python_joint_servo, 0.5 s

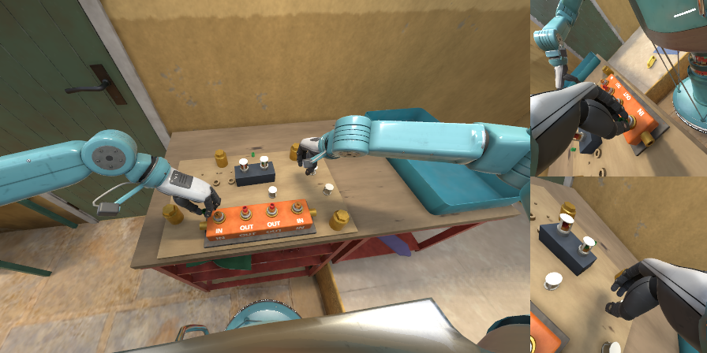R joints 90 52 -94 118 45 -67 70, 516 -188 115, 0 0 -100, 99 13 0, 23, tips 15 28 125, 24 66 125, 7 66 126. L joints 89 53 -90 119 102 -54 -35, 392 117 131, 0 0 -100, 8 100 0, 5, tips 15 -36 124, 23 -55 125, 6 -58 125. Torso joints 267. Base. Head -8 51. Camera 159 -10 536, 62 -8 -78, -13 -99 0
right.servo_j([1.569, 0.905, -1.638, 2.068, 0.786, -1.164, 1.214])
right.gripper.move(0.023)
right.move_thumb(0.015, 0.028, 0.125)
right.move_index(0.024, 0.066, 0.125)
right.move_middle(0.007, 0.066, 0.126)
left.servo_j([1.557, 0.922, -1.571, 2.078, 1.772, -0.945, -0.618])
left.gripper.move(0.005)
left.move_thumb(0.015, -0.036, 0.124)
left.move_index(0.023, -0.055, 0.125)
left.move_middle(0.006, -0.058, 0.125)
torso.move(0.267)
base.move(0.000, 0.000, 0.000)
head.move(-0.132, 0.893)

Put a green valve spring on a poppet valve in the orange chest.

right.servo_j([1.566, 0.895, -1.651, 1.953, 0.776, -1.170, 1.284])
left.servo_j([1.597, 0.935, -1.637, 2.212, 1.407, -0.835, -0.004])
left.gripper.move(0.000)
left.move_thumb(0.016, -0.042, 0.122)
left.move_index(0.023, -0.053, 0.124)
left.move_middle(0.007, -0.055, 0.124)
head.move(-0.131, 0.892)
